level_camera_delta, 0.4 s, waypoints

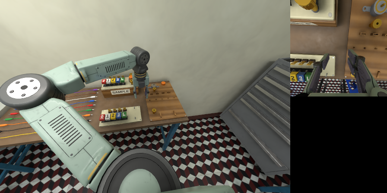R -25 438 422, 0 100 -1, 98 1 18, 54. Base. Head -7 47. Camera 515, 0 73 68, 100 0 0

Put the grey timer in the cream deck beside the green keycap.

R541500565501404500500 B500500500 E500499
